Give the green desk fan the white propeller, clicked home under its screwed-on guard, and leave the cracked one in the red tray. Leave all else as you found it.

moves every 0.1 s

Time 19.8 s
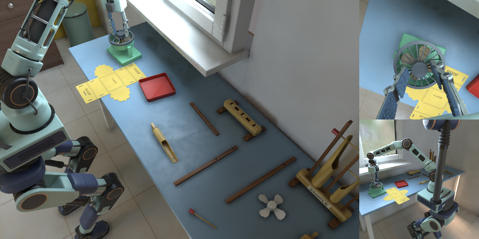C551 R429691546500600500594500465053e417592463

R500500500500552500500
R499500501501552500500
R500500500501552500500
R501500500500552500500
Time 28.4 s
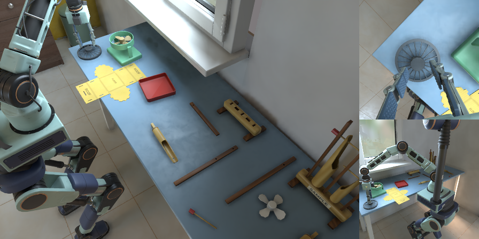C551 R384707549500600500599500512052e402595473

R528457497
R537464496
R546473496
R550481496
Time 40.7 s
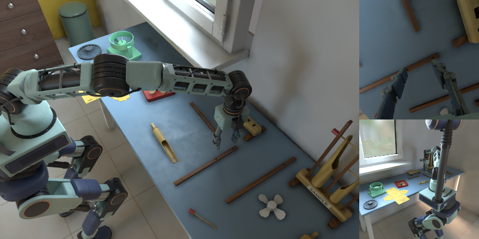C551 R549706395500600500592500539060e464615381

B497473501
B497470501
B496468500
B496466500
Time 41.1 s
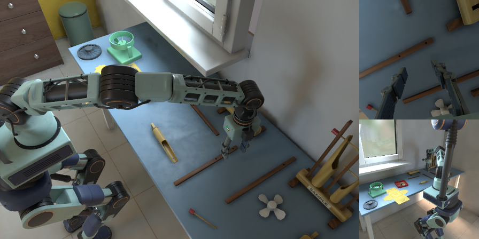C551 R556707385500600500592500539060e471615370

B496464500
B496463500
B496463501
B496463501
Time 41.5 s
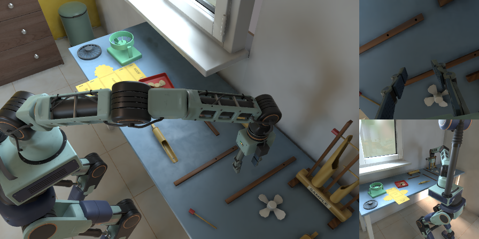C551 R564707371500600500592500540060e480615357

B496464500
B496465500
B497466500
B497468500
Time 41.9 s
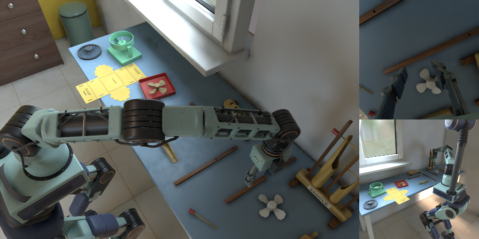C551 R572706360500600500592500540060e489615343

B497472500
B497475501
B498478501
B498481500
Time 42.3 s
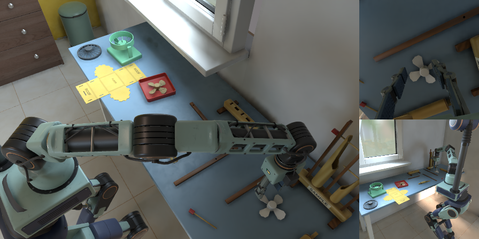C551 R579707349500600500592500540060e495615334

B498486500
B499490500
B500495500
hold
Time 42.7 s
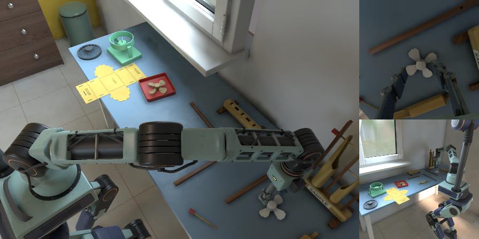C551 R582707345500600500592500540060e498615330

hold
hold
hold
R503505495500500500482
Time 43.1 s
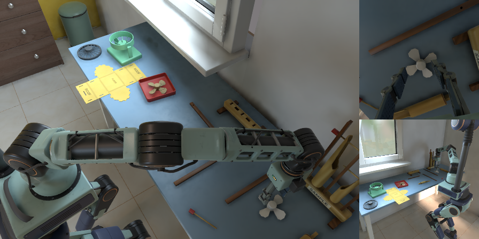C551 R582707345500600500592500540060e498615330

R506511492
R505518494
R502521498
R500519500
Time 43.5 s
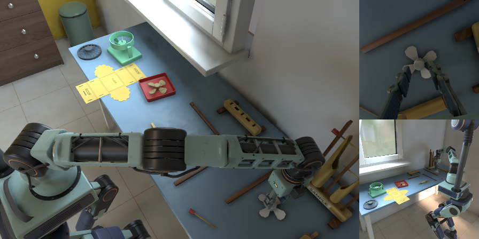C551 R584713343500600500592500540042e500620330

R500514500
R500508500
R500504500
hold
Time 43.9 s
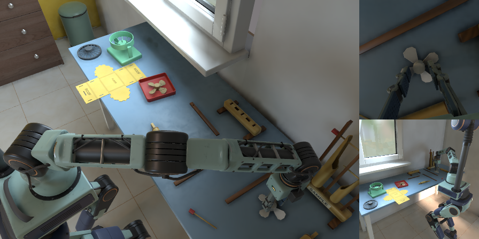C551 R584718343500600500592500540042e500622330

hold
hold
R500500500500500500460
R500500500500500500460
R500500500500500500460
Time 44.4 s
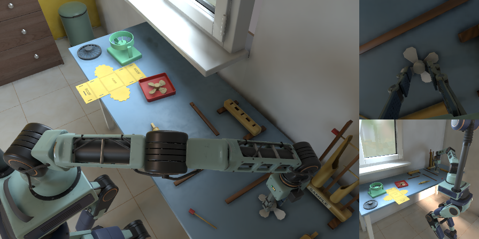C551 R584718343500600500592500540034e500622330

R500500500500500500466
hold
hold
hold
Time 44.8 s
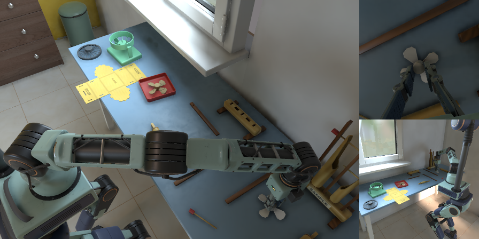C551 R584718343500600500592500540025e500622330

hold
hold
hold
R500487501
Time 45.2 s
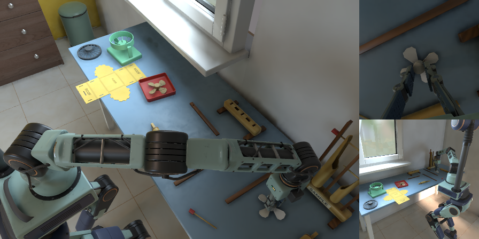C551 R584717343500600500592500540025e500622330

R497474504
R489465514
R481464525
R474469534
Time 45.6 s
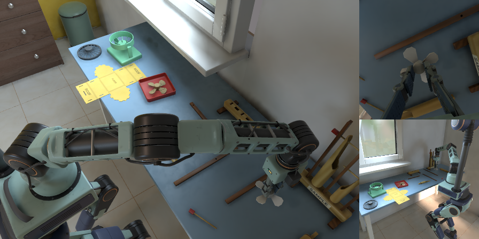C551 R578702350501600500592499540025e496610331

R471476540
R469482542
R468484543e484473510
R467487543
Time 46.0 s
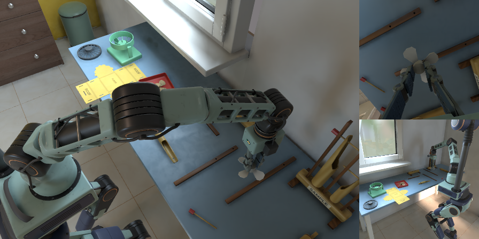C551 R564694369501600500592499540025e488595335

R468489543
R468491545
R467492545
R467493544
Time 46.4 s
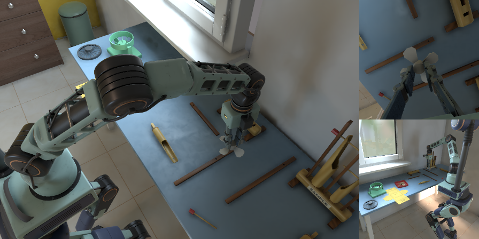C551 R551691385501600500592500540025e481586343

R468494544
R467495545
R467495544
R467496544e492493517
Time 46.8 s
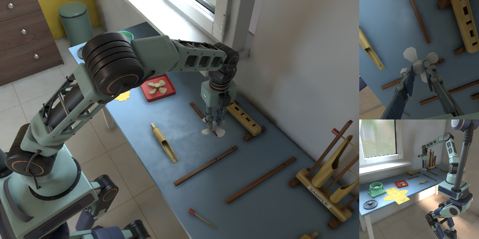C551 R534688407500600499592500540025e476580351

R467497545e493495517
R467498545
R467497545
R467497545501500500500
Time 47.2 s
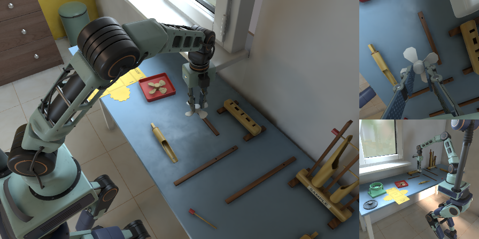C551 R519687426500600499592500540025e473579361

R467498545
R467499544
R467499544
R467499545
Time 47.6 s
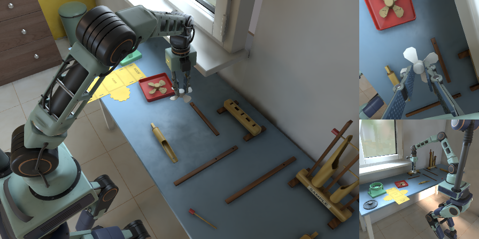C551 R504686446501600500592500540025e469579372

R467499545
R467500544
R467500545e496512527
R467501544
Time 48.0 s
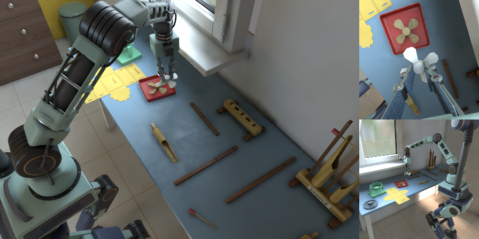C551 R489686465500600499592500540025e467583384

R468501544
R467501544
R467501545
R467501544501500500500
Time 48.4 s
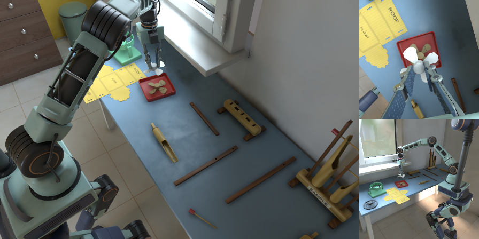C551 R474687484500600499592500540025e462590399

R468501542
R473502537
R477502531
R483501524
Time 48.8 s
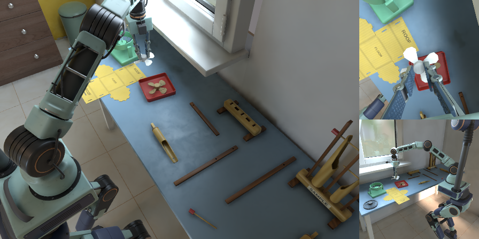C551 R462687499500600499592500540025e454600412

R488500516
R494500508
hold
R501500500501500501500
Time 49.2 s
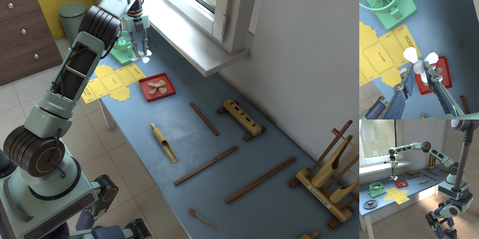C551 R460688502500600500592500540025e452603416

hold
R500500500500500500500
hold
hold
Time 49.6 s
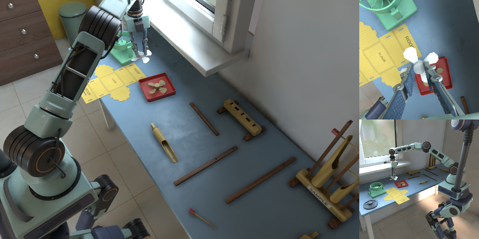C551 R460688502500600500592500540025e452603415

B500503500
B501508500
B501513500
B501518500
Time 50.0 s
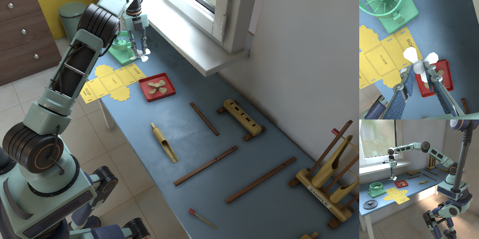C551 R458688506500600500592500540025e450603418

B502523500
B502527500
B502530500
B502532500
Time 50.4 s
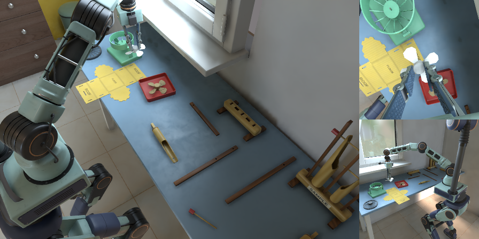C551 R450687515500600500592500540025e444603427

B503535500
B503536500
B503536500
B503535500
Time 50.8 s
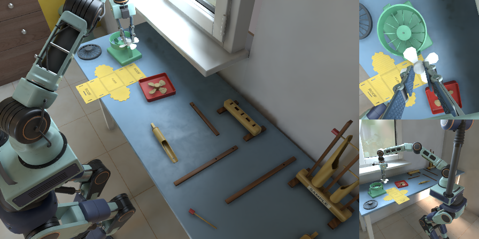C551 R441688529500600500592500540025e435603440

B503534500
B502532501
B502529501
B502525500
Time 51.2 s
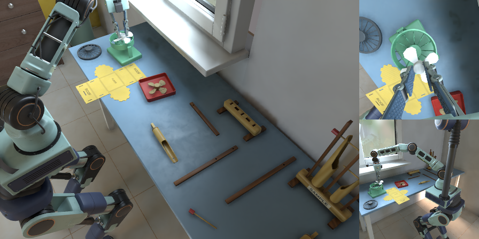C551 R433688540500600500592500540025e426603452

B502521499
B501517500
B501512500
B500506500
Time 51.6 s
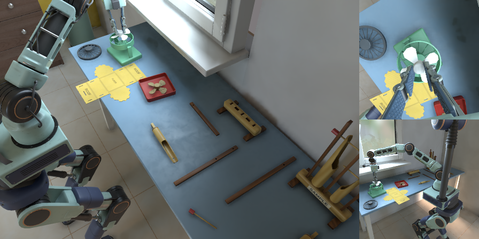C551 R429688545500600500592500540025e422603458

hold
hold
hold
hold
R500505500
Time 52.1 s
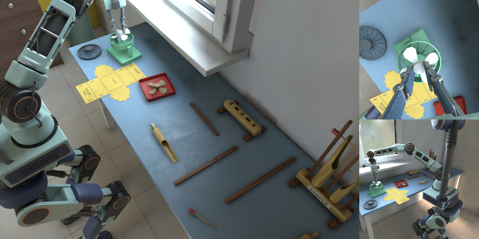C551 R430688545500600500592500540025e422603458

R500510500
R501513500
R501512500
R500510500
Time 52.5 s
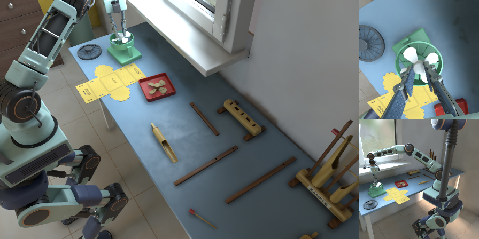C551 R430693545500600500592500540025e422604459

R500507500
R500504500
hold
hold
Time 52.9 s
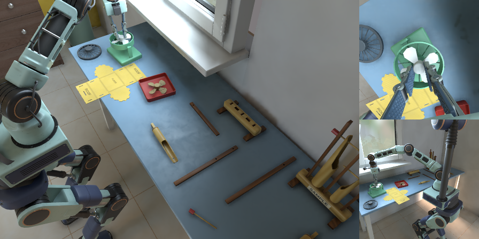C551 R430695545500600500592500540025e423605459

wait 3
R500502500
R500504500
R500504500
R500504500
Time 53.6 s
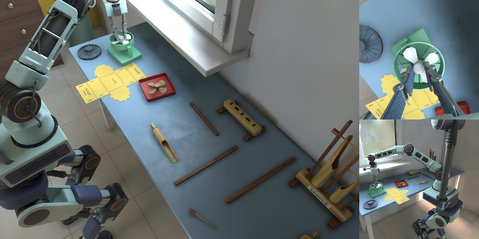C551 R430696545500600500592500540025e423605459

R500504500
hold
hold
hold
R500501500
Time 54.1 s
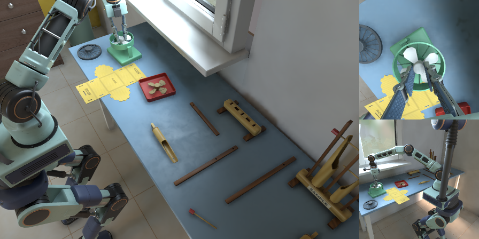C551 R430697545500600500592500540025e423606460

R500503500
R500505500
R500506500
R500509500
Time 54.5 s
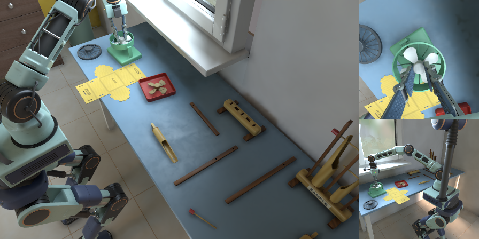C551 R430697545500600500592500540025e423606460

R500511500
R500514500
R500516500
R500519500
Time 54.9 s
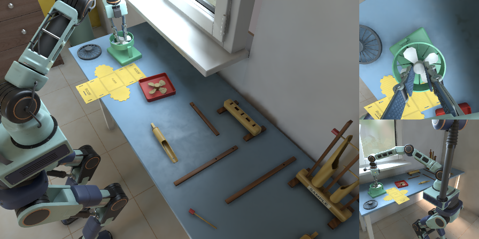C551 R430698545500600501592500540025e423606460

R500521500
R500523501
R500525501
R501503503
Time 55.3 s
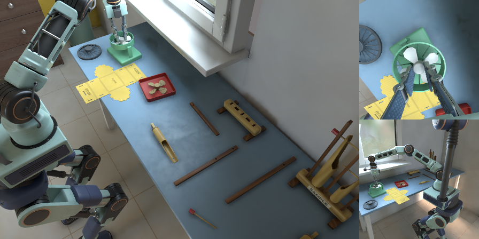C551 R430698545500600501592500540025e423607460

R500503501
hold
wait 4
R500503500
R500502500
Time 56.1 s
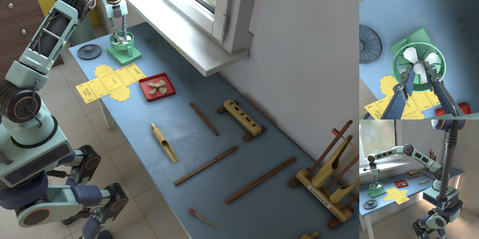C551 R430698545500600500592500540025e423606460

R500501500
hold
R500500500
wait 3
R500499500
hold
hold
R500499500500500500520
hold
hold
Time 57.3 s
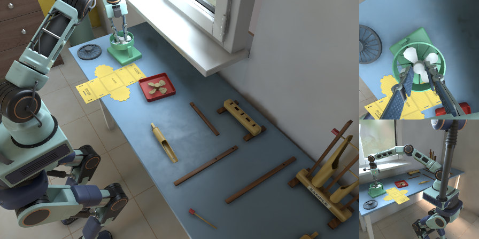C551 R430697545500600500592500540035e423606460

hold
hold
hold
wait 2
R498489500
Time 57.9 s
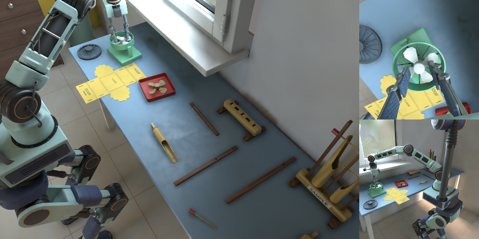C551 R430697545500600500592500540045e423606460

R494479500500497500500
R482477501500482500500
R470484503500465500500
R464491503500456499500
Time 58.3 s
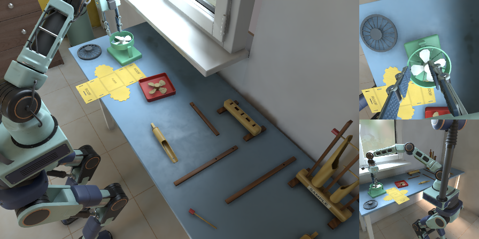C551 R420688546500600501572500569045e420602459

R464497503500453499515
R465501504499452500500
R467504504499452500500
R469506503500453500500e498507507
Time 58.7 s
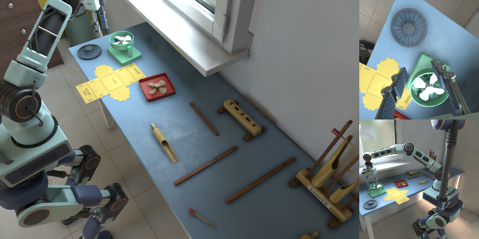C551 R405689547500600500508500600060e417602461

R470508502500453500500e499508506
R471511503500453500500e497510507
R469513503500452500500e495511509
R469517503500452500500e495514510
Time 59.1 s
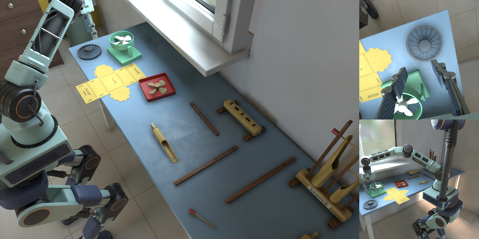C551 R392694548500600500439500579060e415606464

R471521503500455500500
R477526503500464500500
R483527502500475500500
R490523501500487500500
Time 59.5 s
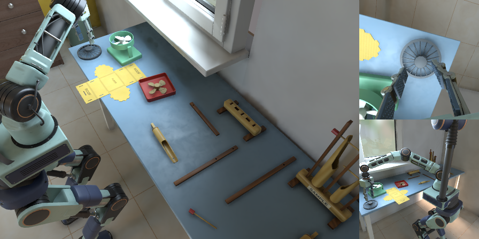C551 R382705549500600500409500542060e413613468

R496517500
R500509500
hold
hold
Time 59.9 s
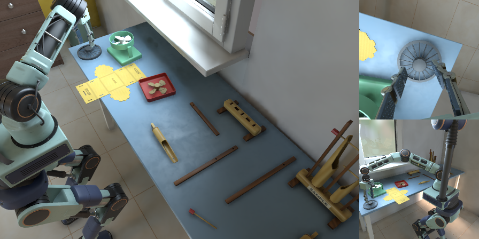C551 R382708549500600500409500541060e412616469

R501509501500500500494
R501518502
R501520501
R500515501
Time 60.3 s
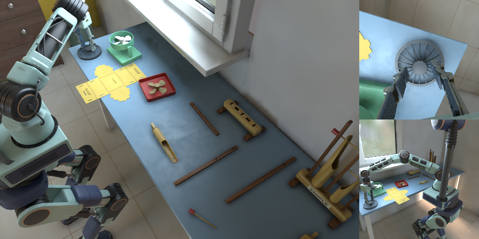C551 R382715549500600500409500541054e412619470

R500509500
R500504500
R500501500
R500500500500500500473
hold
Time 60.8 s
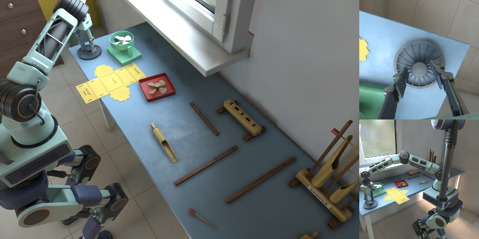C551 R382717549500600500409500541054e412620470

R500500500
hold
hold
hold
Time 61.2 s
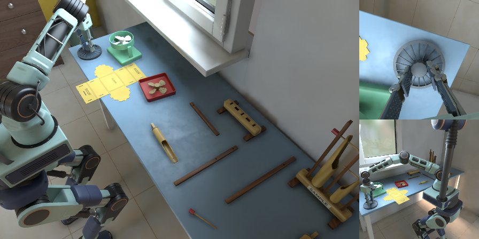C551 R382717549500600500409500541036e412620470

hold
hold
hold
hold
R500489500
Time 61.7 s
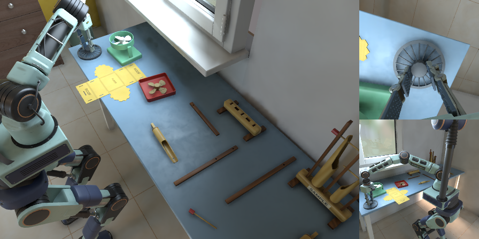C551 R382717549500600500409500541035e412620470

R501476500
R504462499
R507455499
R514452498e507482489
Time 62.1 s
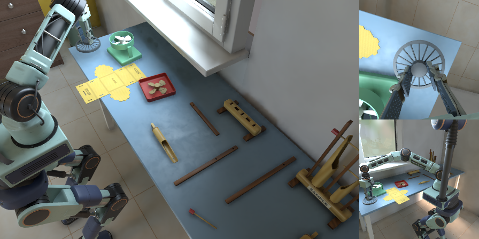C551 R384702549500600500409500541035e412612468

R522455497
R532461496
R538468496
R544477495
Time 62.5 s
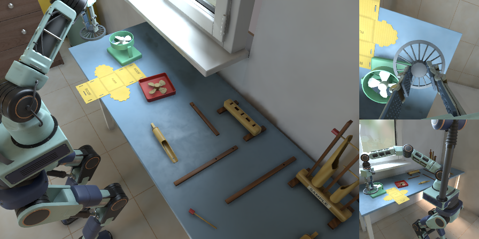C551 R397684548500600500409500541035e418606462

R547485495
R549493495
R548500495
R542504496
